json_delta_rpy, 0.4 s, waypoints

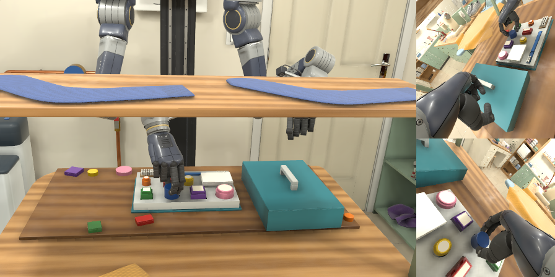R 563 -39 64, 0 0 -100, 94 34 0, 31, tips 15 21 125, 24 68 125, 6 67 125, -11 43 56, -22 42 51. L 455 310 151, 0 0 -100, -82 58 0, 11, tips 18 -28 107, 17 -66 108, 6 -44 74, -10 -40 66, -21 -39 60. Base. Camera 1468 -67 541, -93 12 -35, 11 99 4

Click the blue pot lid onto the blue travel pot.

{"right": {"position": {"x": -0.5, "y": 0.6, "z": -0.8}, "rotation": {"roll": 0.0, "pitch": -0.4, "yaw": 0.0}, "grip": 0.42, "thumb": {"thumb_x": -0.1, "thumb_y": -5.6, "thumb_z": 0.2}, "index": {"index_x": 0.1, "index_y": 5.3, "index_z": 0.0}, "middle": {"middle_x": 0.0, "middle_y": 5.2, "middle_z": -0.1}, "ring": {"ring_x": -0.2, "ring_y": 0.2, "ring_z": -0.3}, "little": {"little_x": 0.4, "little_y": 0.0, "little_z": 0.0}}, "left": {"position": {"x": -0.3, "y": -0.1, "z": 0.1}, "thumb": {"thumb_x": 0.0, "thumb_y": 0.1, "thumb_z": 0.0}, "index": {"index_x": -0.1, "index_y": 0.4, "index_z": -0.2}, "middle": {"middle_x": 0.0, "middle_y": -0.2, "middle_z": -0.1}, "ring": {"ring_x": -0.1, "ring_y": -0.1, "ring_z": -0.8}, "little": {"little_x": 0.3, "little_y": 0.1, "little_z": -0.1}}, "base": {"forward": 0.0, "left": 0.1, "turn_left": 0.0}}
